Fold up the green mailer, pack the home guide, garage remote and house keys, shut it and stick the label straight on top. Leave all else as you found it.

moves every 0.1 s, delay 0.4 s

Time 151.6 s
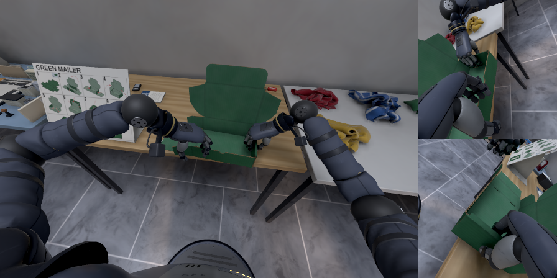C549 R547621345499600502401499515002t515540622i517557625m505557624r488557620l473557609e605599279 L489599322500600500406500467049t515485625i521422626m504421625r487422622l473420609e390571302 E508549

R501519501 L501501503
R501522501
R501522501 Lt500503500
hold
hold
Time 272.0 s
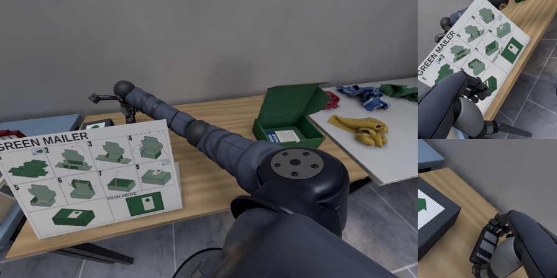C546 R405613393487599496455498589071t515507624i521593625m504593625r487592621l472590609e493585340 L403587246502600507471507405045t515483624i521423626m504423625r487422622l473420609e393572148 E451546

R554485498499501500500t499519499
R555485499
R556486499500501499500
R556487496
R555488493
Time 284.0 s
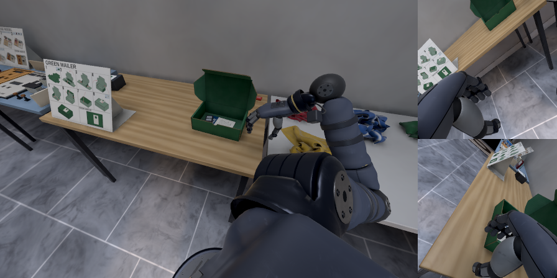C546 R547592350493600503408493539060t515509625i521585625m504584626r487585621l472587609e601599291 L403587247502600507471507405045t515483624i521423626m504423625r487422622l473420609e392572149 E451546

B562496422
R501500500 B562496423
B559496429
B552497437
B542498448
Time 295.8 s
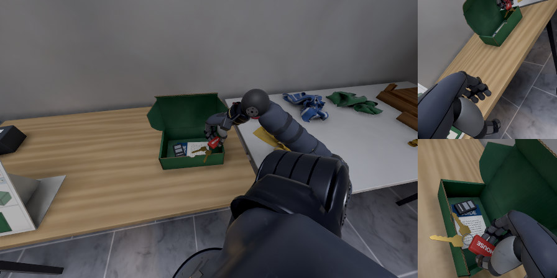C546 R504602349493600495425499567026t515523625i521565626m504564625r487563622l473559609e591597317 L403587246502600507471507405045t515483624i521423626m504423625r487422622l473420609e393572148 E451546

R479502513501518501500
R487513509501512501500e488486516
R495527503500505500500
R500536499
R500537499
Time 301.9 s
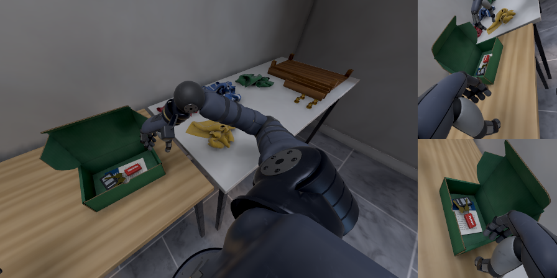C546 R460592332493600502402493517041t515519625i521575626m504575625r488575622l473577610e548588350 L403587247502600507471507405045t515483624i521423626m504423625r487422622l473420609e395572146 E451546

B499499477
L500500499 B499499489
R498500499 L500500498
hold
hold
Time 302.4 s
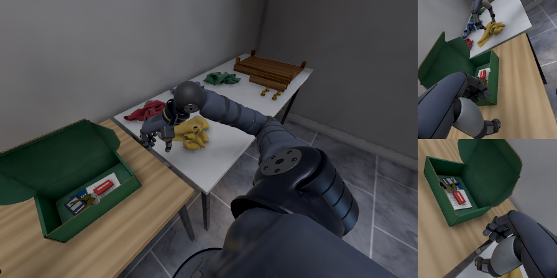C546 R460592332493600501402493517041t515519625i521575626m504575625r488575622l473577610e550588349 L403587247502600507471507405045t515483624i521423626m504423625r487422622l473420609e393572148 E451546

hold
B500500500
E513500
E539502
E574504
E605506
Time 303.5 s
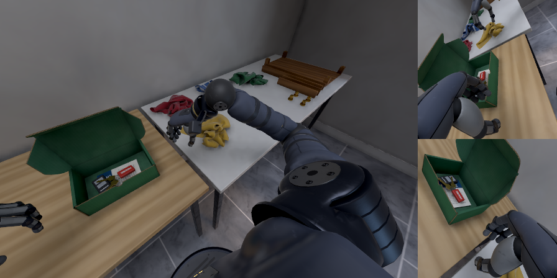C547 R485592339494600503409493541041t515519625i521575626m504575625r488575622l473577610e578588334 L410587270504600506448507415045t515483624i521423626m504423625r487422622l473420609e376572177 E465547

hold
hold
hold
hold
hold
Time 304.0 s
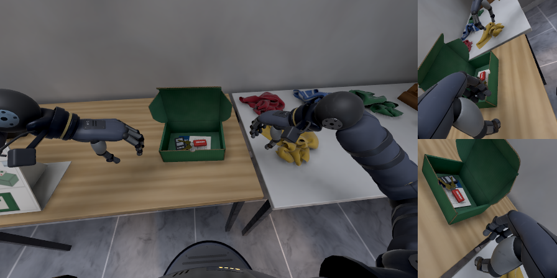C549 R546591331496600506445493583041t515519625i521575626m504575625r488575622l473577610e622587276 L445586314506600503410507456045t515483624i521423626m504423625r487422622l473420609e367571254 E498549

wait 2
Re508487498
Re514475496
Re516471494
Re513472495
Re511474495
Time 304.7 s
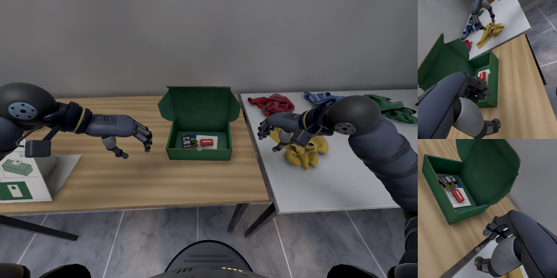C549 R549591330497600506448493585041t515519625i521575626m504575625r488575622l473577610e623587272 L448586316506600503409507459045t515483624i521423626m504423625r487422622l473420609e368571258 E500549

Re508478496
hold
hold
hold
R499498509497499507500 L500478508496499497500t500499500i500502500r500503500l500502500
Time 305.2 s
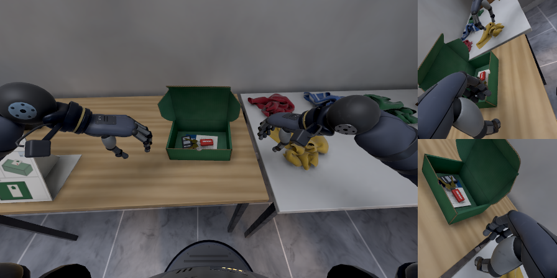C549 R549591330497600506448493585041t515519625i521575626m504575625r488575622l473577610e630574270 L448586316506600503409507459045t515483624i521423626m504423625r487422622l473420609e368571258 E500549

R498496518493497513500 L501456516493498493500t500494499i500505499m500501500
R498495523491497516500 L502446521491498491500t500498500i500502500m500502501r500502500
R497496522492497516500 L502448521490498491500t500494499i500504499m500502500l500501500
R497495521492497516500 L502448520491498492500t500501500i500499500
R497495520492497517500 L502447519491498492500
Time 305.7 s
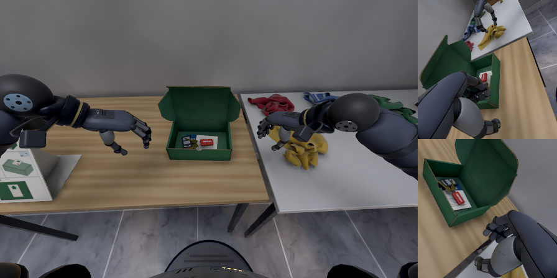C549 R549591332490599503448492585041t515519625i521575626m504575625r488575622l473577610e631571270 L448580318510600500410509458045t515483624i521424626m504423625r487423622l473421609e369572261 E500549

R497495521492497517500 L502447519491498492500
R497496522492497516500 L502449520491498491500
R497497522492498516500 L501451523491498490500
R496497521492498516500 L501456528489498489500
R496497520492497516500 L502467535488497488500
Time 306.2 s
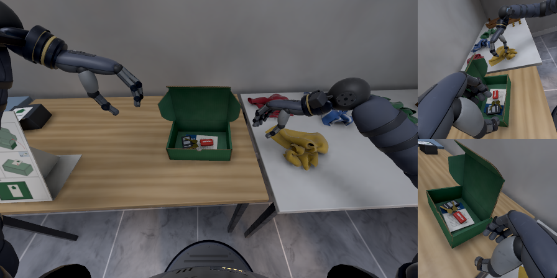C549 R546588342462591486445490583041t515519625i521575626m504575625r488575622l473577610e628575273 L450552328526595483413515453040t515480624i521426625m504425625r487425622l473422609e379568283 E500549

R496497521492497516500 L503481542487497488500
R496497522492497516500 L502493546486496487500
R496497521492497516500 L502501546486496487500
R496497520492497516500 L502514541487496487500
R495497521492497515500 L502526534487497487500
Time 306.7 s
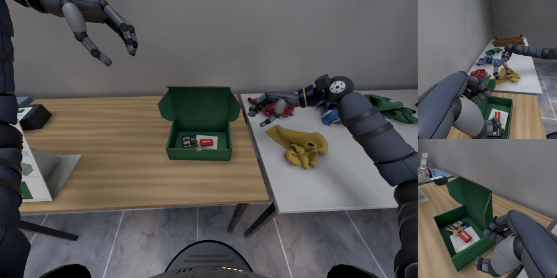C549 R543585353438573471444486582041t515519625i521575626m504575625r488575622l473577610e620582281 L451529342545583467419522446040t515480624i521426625m504425625r487425622l473422609e391556298 E500549

R495497521492497515500 L502541526487497487500
R494497521491497516500 L502552520487497488500e502535496
R493497520491497516500 L502557517488496488500
R490497520492497515500 L502557516488496488500
R480498517494498513500e473499517 L503556515488497488500
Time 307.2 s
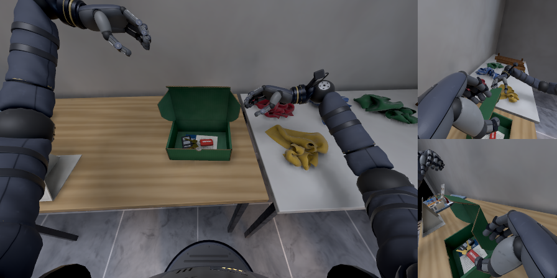C549 R540583364423547457444482581041t515519625i521575626m504575625r488575622l473577610e608588291 L453534363564560451428525435040t515480624i521426625m504425625r487425622l473422609e402556307 E500549

R471499512495499510500e476501514 L503557515488497489500
R479499506497499506500 L503557515488497489500
R491499502 L504552514489498489500
R491499500 L512532507493499493500
R483500498 L520511500
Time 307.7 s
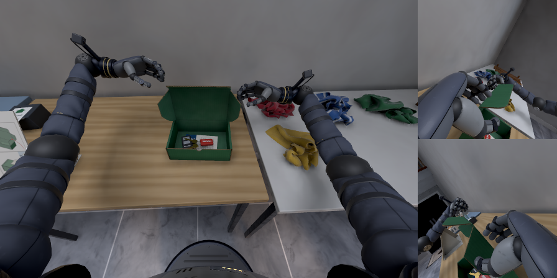C549 R533580374416518448445478581041t515519625i521575626m504575625r488575622l473577610e594589301 L455563371577532445437524426040t515480624i521426625m504425625r487425622l473422609e406575305 E500549

R478500497 L522501496
R479500496 L520500495501500501500
R486502488506500499500 L513502488507499500500
R494504479513500499500 L505503479513499500500e484522480
R499505475517501500500 L500505475516500500500e482521478
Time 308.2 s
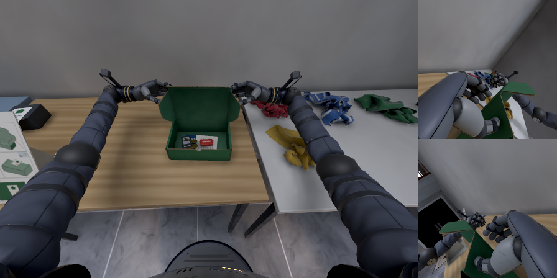C549 R524580374416514448446478581041t515519625i521575626m504575625r488575622l473577610e588590303 L461580375582514444442522421041t515481624i521426625m504425625r487425622l473422609e414583306 E500549

R499507477517500500500 L499506477517500500500e487518481
R499509480516500500500 L500509480516500499500t499500501e491517483
R500510482516500500500 L500510482516500499500
R500512482516500500500t499501500 L500512482516500499500
R499513482517500500500 L499512482517500499500
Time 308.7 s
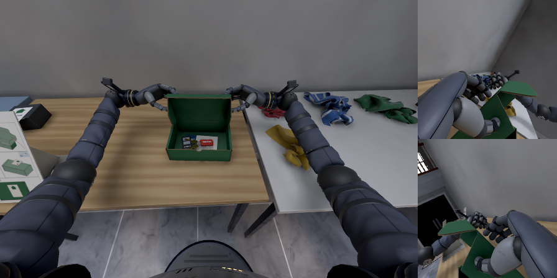C549 R519582366416525452446464576041t516519625i521575626m504575625r488575622l473577610e590596298 L465582367582525448442536427041t515481624i521426625m504425625r487425622l473422609e410592299 E500549

R499514483517500499500t499501499i499499499e505511486 L500514483517500500500
R499515485516500499500e505510486 L500515485516500500500
R499516487516500500500 L500516487516501499500i501500500
R500515489515500500500t498500500i500498500 L499515489515501499500
R504505497509500500500 L496505497509500500500t499499499
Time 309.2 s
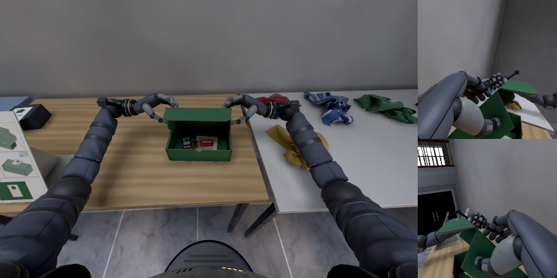C549 R519588357416538461446443561041t516519625i521576626m504575625r488575622l473577610e593604290 L465588358582539458443557441042t515482625i521425625m504425625r487425622l473422609e406601290 E500549

R508493504504500499500t498494500i500504500m500505500r500505500l500505500 L492494506504500501500t499503499i500497500m500496500r500496500l500496500
R506486504503503494500t500486500i500514500m500514500r500513500l500514499 L495490515505502505500t499513499i500487500m500488500r500488500l500488500
R501484500505507489500i500516500r500513500 L500493519509503510500t500521499i499478499m500480500r500483501l500485498
R498483497506510487500i501514500l500508499 L503494520511504513500t501522500i499479499m500479500r500483500l500485496
R497482496507510487500t501497500i501508499 L503494520511504514500i499488500r500486499l500491496
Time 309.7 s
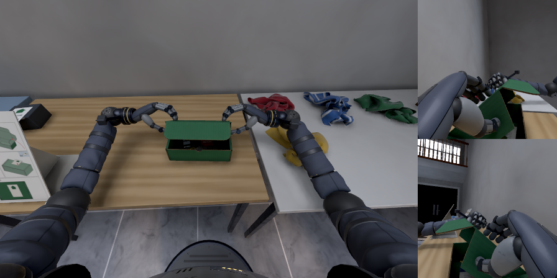C549 R520593352416547472445430547041t514519624i521575625m504575625r488575622l473577610e594609284 L464594353582547468443569456042t515481625i522424625m504425625r487424622l473422609e406606284 E500549

R496483497507510486500 L502494521511504514500r500491499l499491496
R496484497506510486500i500497500 L502495521511504514500t500501500
R496484497506510487500i500494501 L503496520511504513500
R496484496506510487500 L503495519511504513500
R495484496506510487500e513475507 L503495520512503513500l500498499
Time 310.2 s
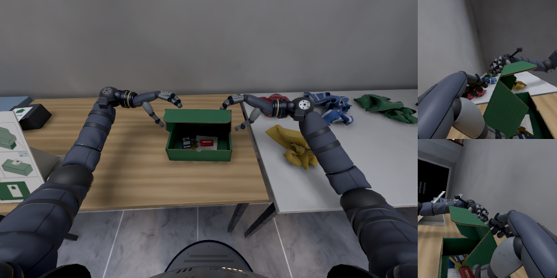C549 R520586353425565489438438548071t515505624i521594625m504589625r488589622l473591609e603602284 L463591364569567473428563471091t515506624i521400625m504401625r487402622l473405607e408595296 E500549

R494485496505510487500 L503495520512504514500
R494487496504511487500 L503496520511504514500
R492488496503511487500 L504496520511504514500
R491490496501512487500 L507499518511503514500
R489492495500513488500 L513503516510503514500
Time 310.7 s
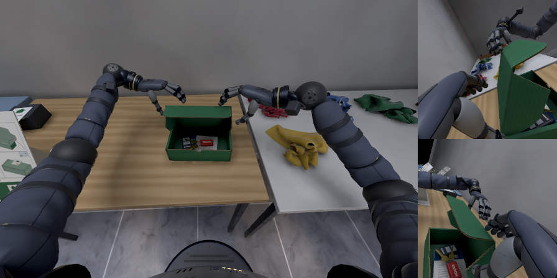C549 R519578352444582509434448554068t515505624i521589626m504589625r488589622l473591609e611591286 L464589375548586484412547488091t515506624i521400626m504400625r487399621l472402605e413580307 E500549

R487494495498514489500 L525513512506502515500
R486497495496514490500 L537521507503501516500
R485500494494514491500 L542528503501500516500
R484502493493514492500 L540532501501500514500
R483503493492515493500 L526539498501500509500e515511500
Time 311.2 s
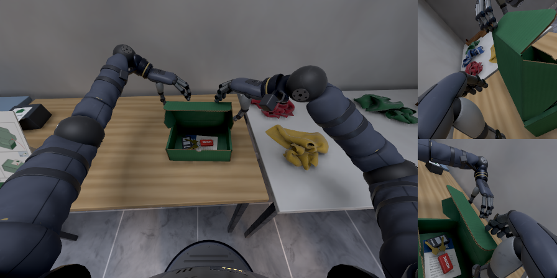C549 R515573350468592522436462567068t515505624i521589626m504589625r488589622l473591609e610581294 L467590385524597499403524501091t515506624i521400626m504400625r487399621l472401605e422567314 E500549

R483505493491515494500 L510543495501500504500
R481508493490514494500i500499500 L500530495
R480511493490513494500m501497501 L499512498
R481513493489513493500m502497501e470485515
R482514493489513494500e474480513
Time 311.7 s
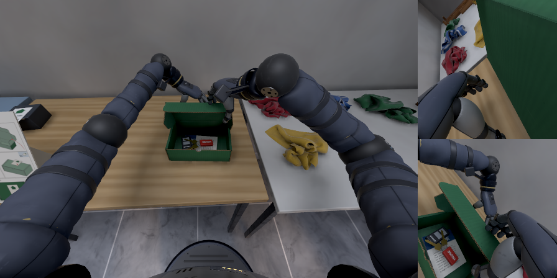C549 R508573347486598517453479586069t515505624i521589626m503590625r488589622l473591609e595574307 L484607386500600500400500502091t515506624i521400626m504400625r487399621l472401605e435568317 E500549

R487514496491508496500m503496502e485488507 L499501502499500500500
Rm503496503 L499501502
Rm502499502r500501500
Rm501501501r500502500
hold
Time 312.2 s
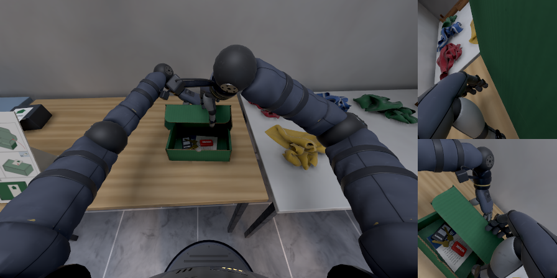C549 R500574343499600507476493597068t515505624i521588625m503589624r488589622l473591609e580565316 L484613385500600501400500502091t515506624i521400626m504400625r487399621l472401605e434573316 E500549

R500507501m500503500r500502500
Rm500504500
Ri500501499r500502501 L500501502
Rm499505500r500502501
L500501502
Ri500500501m499505500r500503501
Rm499505500
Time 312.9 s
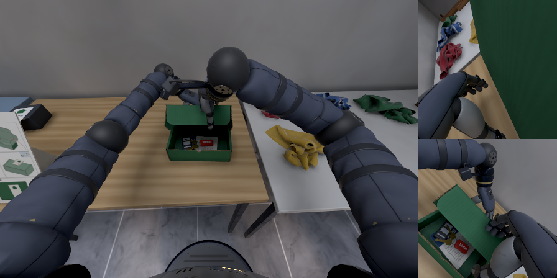C549 R499576343500600505477495597066t515505624i521588626m505586626r488588621l473591609e578564316 L484613385500600500400500502091t515506624i521400626m504400625r487399621l472401605e435572316 E500549

R500500504495499500500m499506500e501494501
R500487507492499499500e501475503
R501480513489499499500e499464503
R500480519486500498500r500499500e496464502 Le500501499
R500487522484500497500m500500501e490469502
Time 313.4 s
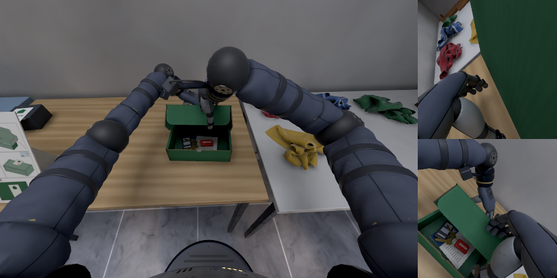C549 R499575342500600504477496597068t515505624i521589626m504588625r487589621l473591609e578564316 L484613385500600500400500502091t515506624i521400626m504400625r487399621l472401605e436572316 E500549

R500494524484499497500m500497500r500498500e487477502
R500504524485500497500e483487503
R500513523485500497500e482492503
R500513516488500497500m500499500e485495502
R500508508e494497500
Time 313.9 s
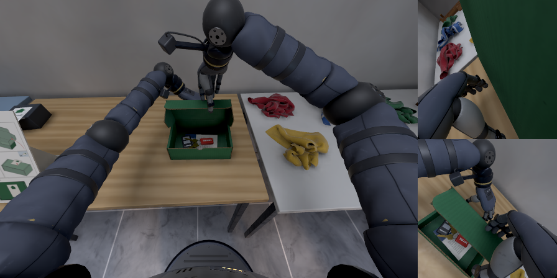C549 R499567350505598481477519595070t515505624i521588626m504592626r488590622l473591609e576547317 L484612385500600500400500502091t515506624i521400626m504400625r487399621l472401605e436572316 E500549

R500502501499500500500
hold
hold
R500508502499497500500e501499500 L500502494500497500500
R500516502498495499500e501498500 L500504488500495500500
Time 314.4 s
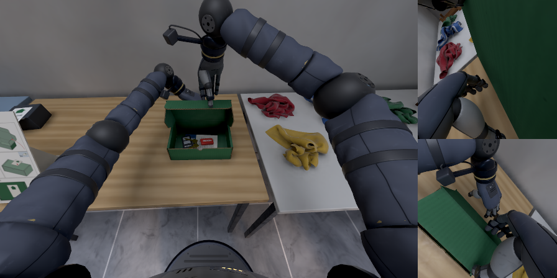C549 R499571357509592462478539590068t515505624i521588626m504589625r488589622l473591609e569543318 L484613385500600500400500502091t515506624i521400626m504400625r487399621l472401605e436572316 E500549

R500518495501497500500e509503499 L499504490
R500517487506499502500
R502516483511500503500t500501501
R502516482515500504500i500499500
R501518482516500505500
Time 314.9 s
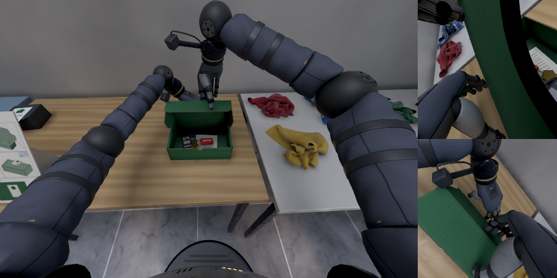C549 R500575357511592461474540588069t515504624i521588626m504589625r488589622l473591609e569542318 L484614382500600500400500498091t515506624i521400626m504400625r487399621l472401605e432576314 E500549

R500519483517500505500e523519494
R501522485516500504500t500504500m500499500r500495500l500495501e519521494 Le500500500
R501524487516499504500t501508500i501493501m500498500
R501526491516499505500t501507500m500497500
R501527494514500504500m500496500r500500499
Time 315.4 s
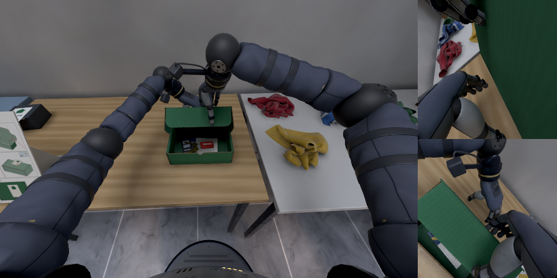C549 R500582351504599485472515595071t515504625i520592625m504589625r488589622l473591609e581547316 L484614382500600500400500498091t515506624i521400626m504400625r487399621l472401605e430577314 E500549

R501523496507500502500t500506500i500492501
Rt499510500m501498500
Rt499511500r500498500
Rt499512500i500493500m500498500
Rm500497500
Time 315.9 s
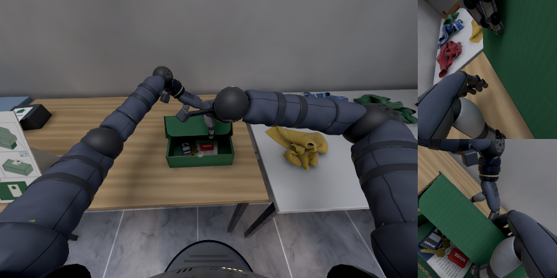C549 R500592347495599516472484595071t516505624i521592625m503589625r488585622l473586610e589557313 L484614382500600500400500498091t515506624i521400626m504400625r487399621l472401605e430577314 E500549

Rt499509500
Rt499505500i500495501m500498501
Rt499504500i500496501m500499501
R500496497501499500500t500510500i500493501m500497501 L499500494500499500500
R501488494504497501500t500518499i500489501m500495500r500498500 L499500486500498500500
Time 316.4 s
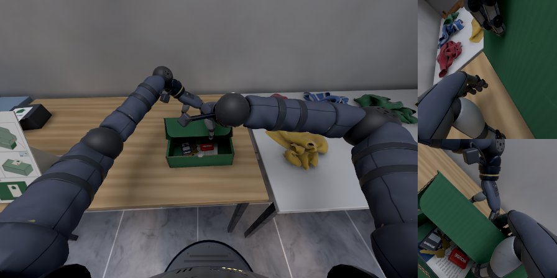C549 R500592347495598517472482594068t516507625i521592625m504589625r488584621l473586610e590558313 L484614382500600500400500498091t515506624i521400626m504400625r487399621l472401605e430577314 E500549

R500485494502497501500i500488500 L498501481500498500500
R500489497497499499500t500518498i500486500m501492499r500497500l500498500 L498500479500498500500
R501495499t501516497i500483499m501491499r500497500l500494500 L498500485
R501497499500500500500t501514497i500483499m500490499l500493500
R501501496504500501500i500486499r500498500l500493499
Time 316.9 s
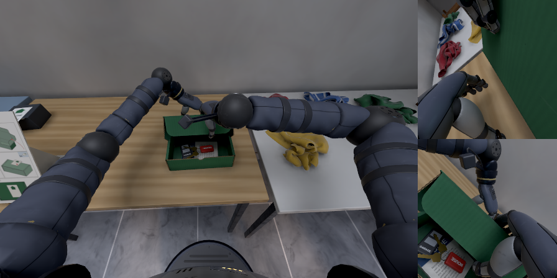C549 R500589346493598520470479593060t516514625i521590626m504587626r488583621l473586610e591558312 L484614378500600500400500496091t515506624i521400626m504400625r487399621l472401605e427579312 E500549

R502507491507500502500t500507499i500490499l500494500 L501500500
R502512489509500503500t500503500i500493500m500499501
R502514489509500503500t500500501i499495500m500500501l499497500e508513495
R501516491509499503500t499498501i499496500e506513495
R501520490509499503500t499497500m500499500e505517495
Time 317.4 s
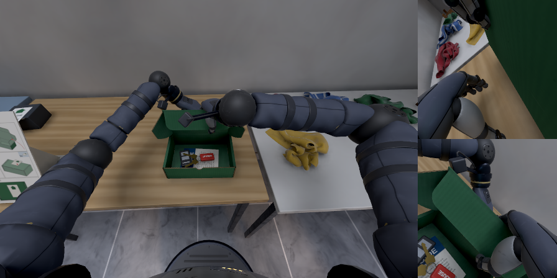C549 R500588344493597522470477593039t516524623i521579625m504576624r488580621l473577609e592557312 L483614373500600500400500494091t515506624i521400626m504400625r487399621l472401605e422583309 E500549

R501520492509500502500t499498500i500496500e503518496
R502524493507500501500t500499500
R502525494504499501500t500499500
R502525494502499500500
hold
